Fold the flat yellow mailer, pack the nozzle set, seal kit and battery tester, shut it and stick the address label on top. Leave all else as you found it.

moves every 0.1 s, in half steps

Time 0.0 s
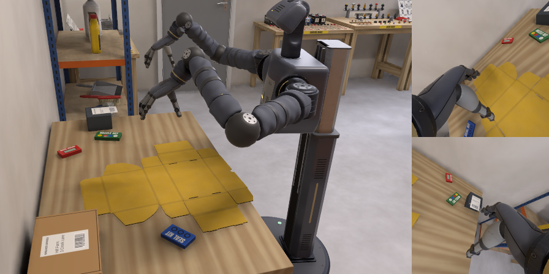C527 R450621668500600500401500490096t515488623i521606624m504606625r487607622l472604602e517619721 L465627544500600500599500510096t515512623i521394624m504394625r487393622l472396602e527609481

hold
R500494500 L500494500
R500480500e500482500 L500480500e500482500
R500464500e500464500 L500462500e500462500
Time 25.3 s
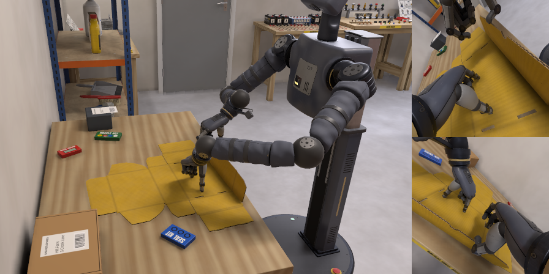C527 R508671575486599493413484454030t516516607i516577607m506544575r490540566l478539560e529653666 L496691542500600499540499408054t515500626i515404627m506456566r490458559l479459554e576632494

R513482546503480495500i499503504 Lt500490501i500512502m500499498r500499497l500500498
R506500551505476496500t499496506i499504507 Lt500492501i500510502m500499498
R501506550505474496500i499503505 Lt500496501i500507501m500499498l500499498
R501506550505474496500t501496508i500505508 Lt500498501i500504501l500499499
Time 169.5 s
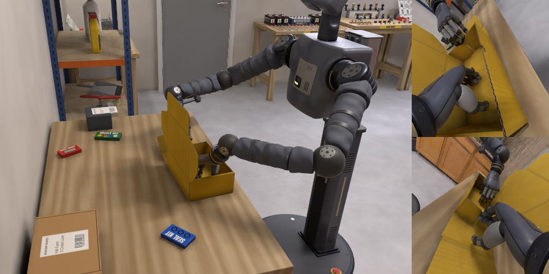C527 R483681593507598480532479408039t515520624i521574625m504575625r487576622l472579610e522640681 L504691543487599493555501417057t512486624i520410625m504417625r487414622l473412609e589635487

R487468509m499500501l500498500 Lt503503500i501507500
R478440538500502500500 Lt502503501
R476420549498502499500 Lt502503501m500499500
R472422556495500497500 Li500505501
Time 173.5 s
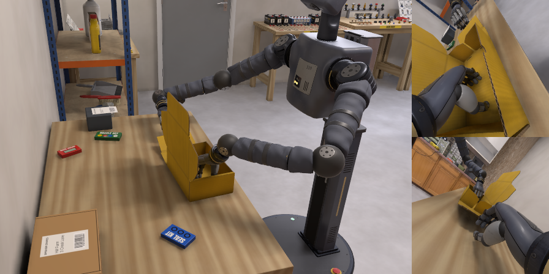C527 R468687629519582445526442423014t515531624i521561625m504561625r488561622l472564609e522639680 L503691543487599493555501417058t513486624i520411625m504415625r487414622l473412609e589635487

R497514493t501508498i500496499m500498499
Rt500501500i500499500m500500501
Rt500503500i500499500m500499500
R496502495t500507498i500496499m500498499
R503506481498500499500t500499501i500501501m500501500
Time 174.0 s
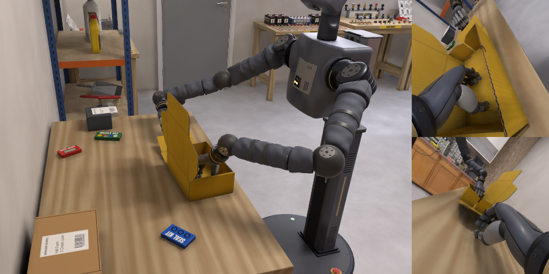C527 R468688629518582446526443423008t515536623i521559625m504559625r488561622l472564609e521640679 L503691543487599493555501417058t513486624i520411625m504415625r487414622l473412609e589635487

R512510463m500501500
R515504455497500498500e514516509
R513496456495500497500t500495501i500504500m500505501r500503500l500503500
R510488461t500496500m500505501
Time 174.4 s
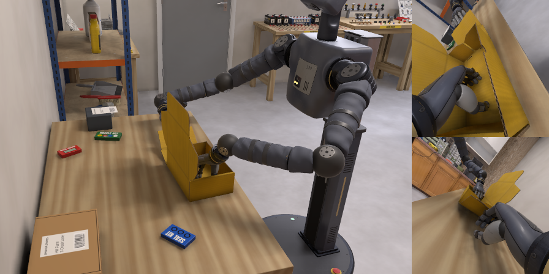C527 R471688621519580443526440424012t515533624i521560626m504561625r488561622l472564609e524643680 L503691543487599493555501417058t513487624i520411625m504415625r487414622l473412609e589635487

R509476468497500498500t500497500l500502500
R507464474494500498500t500496500i500505500m500504500r500504500l500503500
R507460474492500497500i500503500m500502500r500503500
R510456466490500496500t500494500i500506500m500506500r500506500l500506500
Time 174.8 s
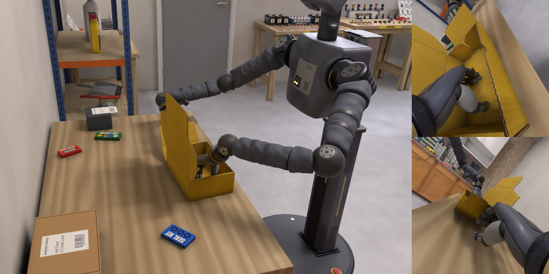C527 R473680615520577440525437427022t515529624i521565625m504566626r487566622l472568609e526644683 L503691543487599493555501417058t513487624i520411625m504415625r487414622l473412609e589635487

R513454456490500496500t500497500i500502500m500503500r500502500l500502500
R520452439490500496500t500493500i500506500m500509499r500506500l500506500
R525450423490500496500t500498500i500502500m500505499r500502500l500502500e506508499
R528462423493500496500t500493500i500507500m500510499r500507500l500507500
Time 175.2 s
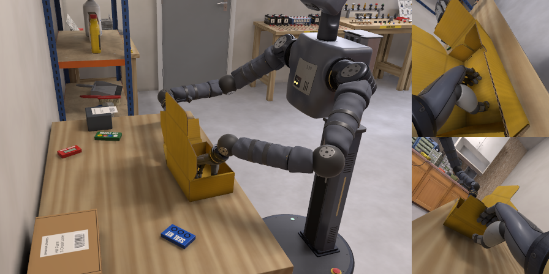C527 R478669604522573435524431431033t515523625i521571625m504572625r487571622l472573609e528646683 L503691543487599493555501417058t513487624i520411625m504415625r487414622l473412609e589635487

R524480432495500497500t500497500i500503500m500506500r500503500l500503500
R521494437t500492500i500507500m500511500r500507500l500506500
R520502439t500497500i500503500m500506500r500503500l500503500
R519506444t500493500i500508500m500509500r500507500l501505500
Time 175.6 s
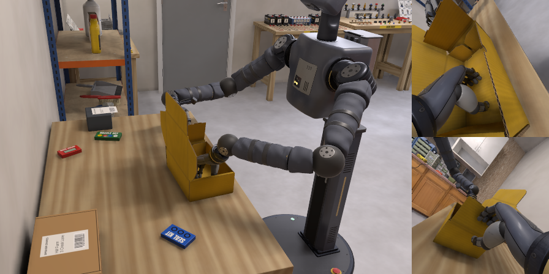C527 R484666590523571433523429433047t515517625i521576625m504582624r487577622l472579609e529649680 L503691543487599493555501417058t513487624i520411625m504415625r487414622l473412609e589635487

R516512449t500497500i500506500m500500501r500503500l500504500
R514518452t500493500i500512500m500502501r500507500l500508500
R513522456502500501500t500497500i500509500m500498501r500503500l500504500
R508520465514498504500t500493500i500513499m500503500r500506500l501504501
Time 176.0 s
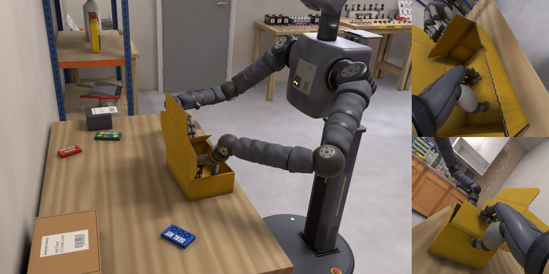C527 R488668582523571433523429433056t515512625i521583625m504584625r487582622l472585609e530651675 L503691543487599493555501417058t513487624i520411625m504415625r487414622l473412609e589635487

R503518473528496508500r500504500
R500514478535498513500i500501500m500505500e470466502
R500514481537500512500t501499500i500496501l500502499
R501514484537500512500m500503501
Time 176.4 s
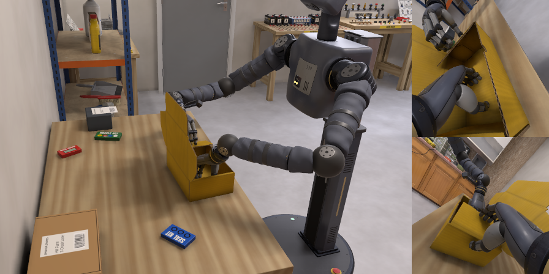C527 R489671578517585451529448420068t515506624i521590625m504587625r487587622l473587610e525646675 L503691543487599493555501417058t513487624i520411625m504415625r487414622l473412609e589635487

R501518484537500512500l499502499
R500520486536500514500i500501500r500499500l499502499
R500522486535500513500t500506500i500498500m500498500r500495500l499498499
R499522487533500511500t500508500i500497500m500497500
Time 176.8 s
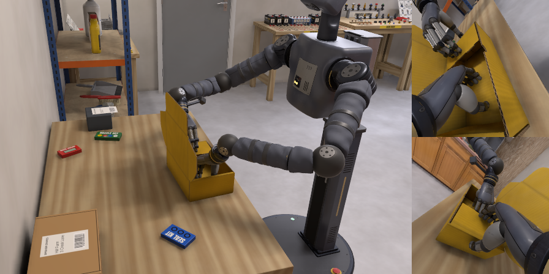C527 R490675576508596475533474409068t515505624i521588626m504588626r487586622l473586610e520640672 L503691543487599493555501417058t513487624i520411625m504415625r487414622l473412609e589635487

R499522490534500510500t500509500
R503524495531498510500t500510500i500496500m500496500r500498500l500500499
R506528502527496510500t501511500i500496500m500495500r500498500l500499500
R502530504516496505500t501512499i500495499m500495499r500498500l500498500
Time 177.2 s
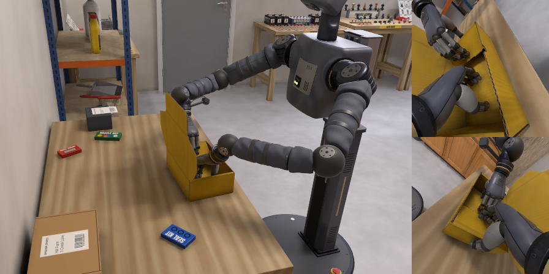C527 R490679577500600497535497406058t514511624i521583626m504585626r487582622l473584609e516635668 L503691543487599493555501417058t513487624i520411625m504415625r487414622l473412609e589635487

R498528503507498500500t501512499i500494499m500494499r500497500l500497500
R497528505t501512499i500494499m500494499r500496500l500496500
R495524504t501511499i500494500m500493500r500495500l500496500
R495522504t501512499i500493500m500494500r500495500l500496500
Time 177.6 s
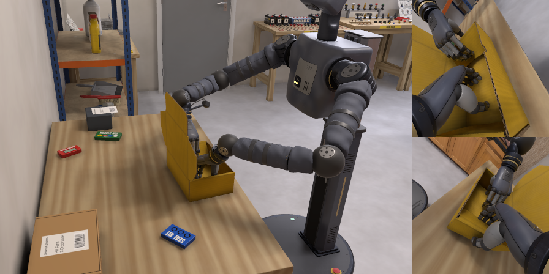C527 R490683579500600500536500407046t515518624i521578625m504579625r487578622l473579609e517636668 L503691543487599493555501417058t513487624i520411625m504415625r487414622l473412609e589635487

R496522502t501512499i500493500m500494500r500496500l500496500
R494520501t501514498i500492499m501494499r500496500l500495500
R494518501t501515497i500492499m501494499r500496500l500495500
R494518501t500515497i500492499m500494500r500495500l500495500
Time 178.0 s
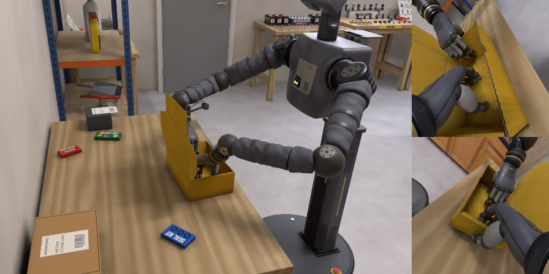C527 R489686580500600501536501407032t515524623i521571624m504573624r487572622l472574609e517637668 L503691543487599493555501417058t513487624i520411625m504415625r487414622l473412609e589635487

R494516501498500499500t500515497i500493499m500495500r500496500
R494516498t501516497i500493499m500495500r500496500l500496500
R490518496497500498500t501516496i500493499m500495499r500496500l500496500
R490518496495500497500t501517495i500491498m500494499r500496499
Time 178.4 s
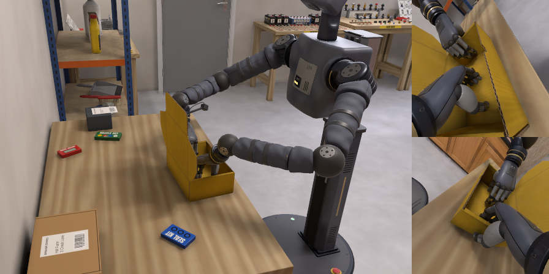C527 R489687581500600499536499407024t515529623i521567624m504568624r487568622l472569609e518638669 L504691543487599493555501417058t513486624i520411625m504415625r487414622l473412609e589635487

R489518498495500497500t501519494i500490498l500497500
R490518501493500496500t501521494m500494499r500496499
R489518502493502496500t500521493m500494498
R488516504490502496500t500522493i499489497
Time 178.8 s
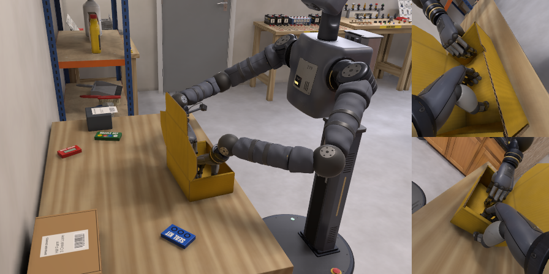C527 R488688582502600494536494407022t516530623i521566624m504567625r487567622l472566609e519639670 L504691543487599493555501417058t512486624i520411625m504415625r487414622l473412609e589635487

R488514504487500494500
R487512506487500494500t500522492i499488496m500492497r501495499
R487508506487502494500i499486496r501494498e508506514
R488508504487502494500t500521492m500491497l501498500e506504513
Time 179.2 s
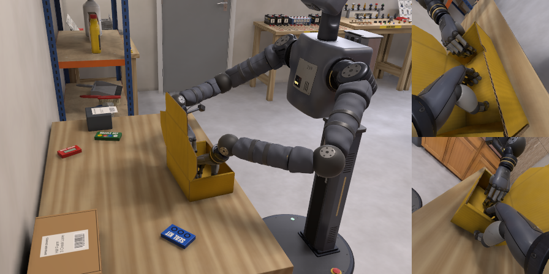C527 R488688583505599486536485408018t515534622i521566624m504567625r488567622l472567609e520641672 L504691543487599493555501417058t512486624i520411625m504415625r487414622l473412609e589635487

R489506502489502495500t500521492i499484495m500489496r500493498l501497500
R490504501
hold
Rt500519493i500487496m500492497r500495499l500497499
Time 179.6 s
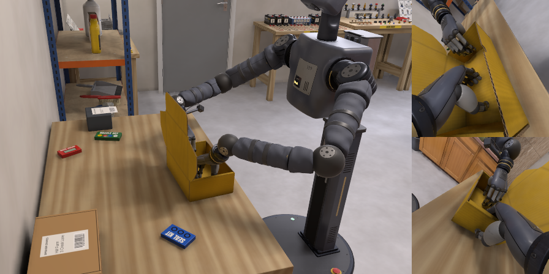C527 R488688583507598482536480409009t515537621i520561624m504563623r488564621l473565609e521641674 L504691543487599493555501417058t512486624i520411625m504415625r487414622l473412609e589635487

Rl500497499
R493504493506502502500t500518493m500493498
R495504490516502505500t500518493r501497499l500498500
R495506490519500507500m501494499
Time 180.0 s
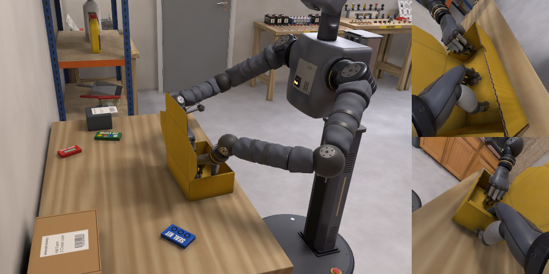C527 R488688584505599487535486407004t515539621i521558623m504559623r488561621l473563608e520640673 L504691543487599493555501417058t512487624i520411625m504415625r487414622l473412609e589635487

R496508488519500507500t500519493i500490497r500497499l500498500
R495508490516500505500m501494498l500498500
R494508491510500504500t500520492m500494498l500500501
Rt500521491
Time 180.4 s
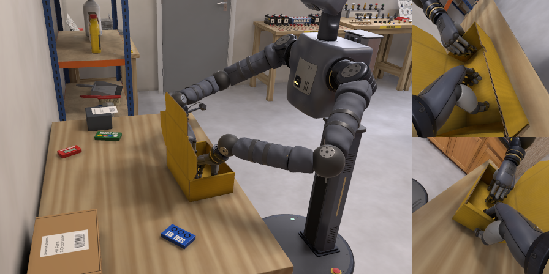C527 R487688583501600498536498407004t516539622i522557624m505558623r488560620l473561609e518637670 L504691543487599493555501417058t512486624i520411625m504415625r487414622l473412609e589635487

Rt499521491l500499500
hold
hold
R496510495491502511500t499518492i499492497
R495510497482502524500t498514495i499494498m500496498
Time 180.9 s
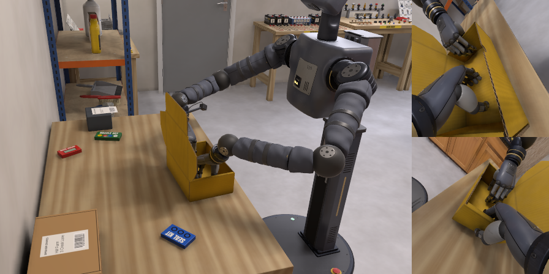C527 R487688583497600496536498407004t516539622i522557623m504558623r487559620l473560609e518638672 L504691543487599493555501417058t512486624i520411625m504415625r487414622l473412609e589635487

R497508498478502531500t497511496i499496499m500497499r500499500
R495508497479502534500t497508497i499497499
R493508496479504534500t497507498i499498500m500497499
R493506496477504533500t497506499i500499500
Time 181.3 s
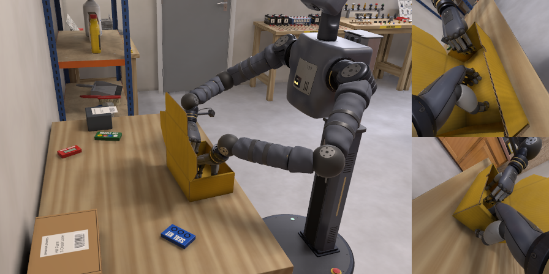C527 R487688583474595482536492407005t514537622i521557624m504558624r487560621l473561609e524641682 L503691543487599493555501417058t512486624i520411625m504415625r487414622l473412609e589635487

R493506496477504533500t498506498m500498499
R492506497478504531500t499508498i500498500m500497499
R492510497484504521500
R492516497i500499500
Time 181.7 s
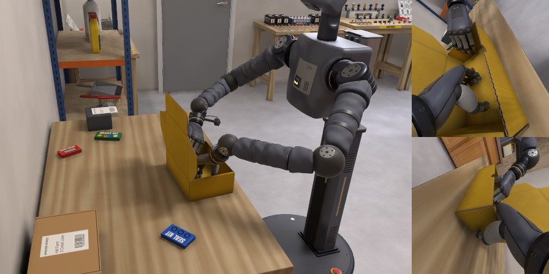C527 R487689583456585470536486408006t513536623i521557624m504558624r487560621l473562609e530645689 L503691543487599493555501417058t512486624i520411625m504415625r487414622l473412609e589635487

R492524497t500508498
R492532497
R492538497t503511497i500498499m500499500r500500501l500499500
R491542499
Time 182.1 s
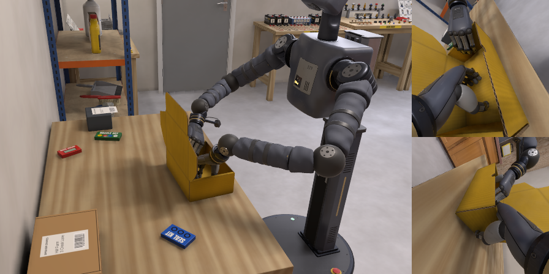C527 R487690582455584470535486407006t512536624i521556624m504557624r487560621l473562609e530646689 L504691543487599493555501417058t512486624i520410625m504415625r487414622l473412609e589635487

R493546500
R493550500t504511497r500498500
hold
hold
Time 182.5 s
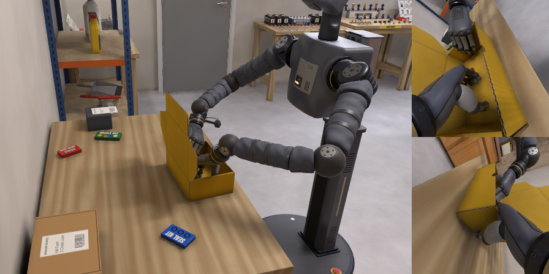C527 R487690582456585470534485407006t512536624i521556624m504558624r487560622l473562609e530646688 L504691543486599492555501417058t512486624i519410625m504415625r487414622l473412609e589635487

R493530500r500498499
R493514500t503508498
R491504499t501503499r500499500
R491498499t500499500i500501500m500501500r500501500l500501500 L505534489t503505500
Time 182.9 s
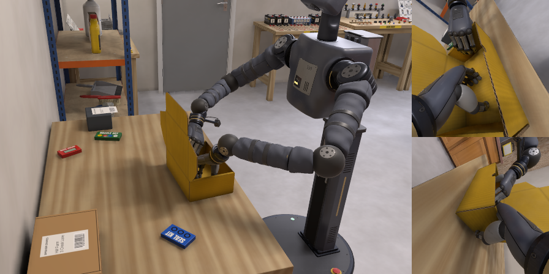C527 R487690582456585471535487407006t512536624i521556624m504558624r487559622l473562609e530645689 L504691543487599493555501417058t512486624i520411625m504415625r487414622l473412609e589635487

R492492497t500498500i500502500m500502500r500502500l500502500 L505528489t503506500i501503500m500499500r500499500l500499500
R492488497t499500500i500500499m500501500r500501500l500501500 L505518489t502507500i501502500m500497500r500498500l500498500
R494484498t500499500i500501500m500501500r500501500l500502500 L505498492t502509501i501501500m500496500r500497500l500498499
R498480499501500498500t500496500i500503500m500503500r500504500l500504500 L505476492t502509501i501503501m500497500e500480488
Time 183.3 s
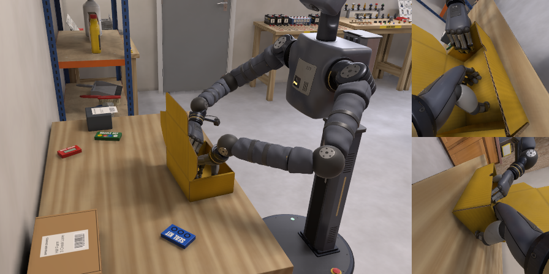C527 R486687582455584470535486408009t512534624i521558623m504560624r487561622l473563609e530645689 L504691542488599493555500417064t514491624i521409625m504413625r487413622l473411609e590635486

R504462500509498489500t501492500i500510501m500508500r500508500l500508500 L502450494t501506500i500502500r500498500l500498499
R512444500520498480500t502495500i500507501m500505500r500505500l500504500 L499432497t501502500m500499500l499496499
R510434499523498475500t502492501i500510502m500508501r500507500l500507500 L500424500t500501500i500499500
R506438499524498473500t502496501i500505501m500504501r500503500l499503500 L499420497m500499500r500499500
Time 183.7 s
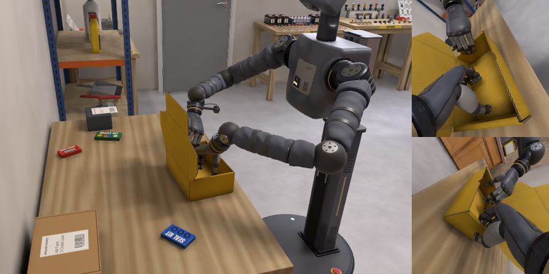C527 R488677583466592480535492407024t513527624i521566625m504566624r487568622l473570610e524639686 L504678541489599492555500417070t515496624i521411625m504411625r487411622l473410609e589629483

R499442497523498475500t501492501i500508501m500508501r500507500l499507500 L498418496
R496446500518498479500t501497500i500502500m500503500r500502500l500502500e463456465 L503422492
R484462518511504490500t501493500i500506500m500507500r500506500l500506500 L530448472501492498500
R474480538504508500500t501498500i500502500m500502500r500501500l500501500 L560476450503482499500
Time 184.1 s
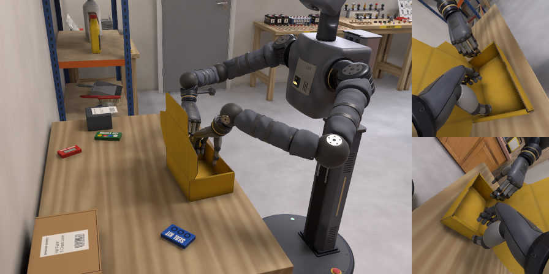C527 R487666584480598492535500406037t515521625i521572626m504573625r487573622l473576610e517630681 L506663538489599492557500418070t515496624i521411625m504411625r487410622l472409608e590622480

R472490548500510504500t500493500i500507500m500507500r500507500l500507500 L580490434504476498500
R469488549498510506500t500498500i500502500m500502500r501502500l500502500 L584490430504476498500
R467490548498510506500t500493500i500507500m500507500r501507500l500507500 L584492428505476496500
R467492548498510506500t500497500i500502500m500502500r500502500l500502500 L584492428505474496500
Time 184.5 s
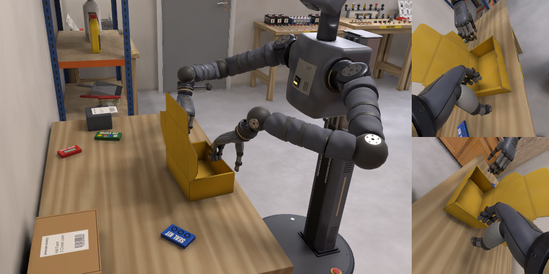C527 R480664594475597494528501404047t515516625i521578626m504578625r488579622l473581610e519628688 L524660524491599494570502429070t515496624i521411625m504411625r487410622l472409608e613617471

R467490548498510506500t500493500i500507500m500507500r500507500l500506500 L584490428503474495500
R469490549498510506500t500497500i500502500m500502500r500503500l500502499 L584490430502476497500
R469490549498510506500t500493500i500507500m500507500r500507500l500506499 L583490429504474498500
R469490549498510506500t500497500i500503500m500503500r500503500l500503500 L584492428505474496500
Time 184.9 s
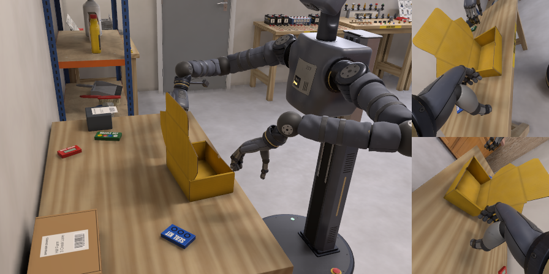C527 R473661605471595494520500402059t515510625i521583626m504584625r488584622l473586609e522627695 L542658509494600495583502444070t515496624i521411625m504411625r487410622l472409608e637603469

R467488548498510506500t500493500i500507500m500507500r500507500l500506499 L584492428505474496500
R466490550500510507500t500496500m500504500r500504499 L584490428502476497500e594420531
R466490550500510507500t500493500i500507500m500507500r500506499l500505498 L584490428502476497500
R467490548498510506500r500504500 L583490429505474496500
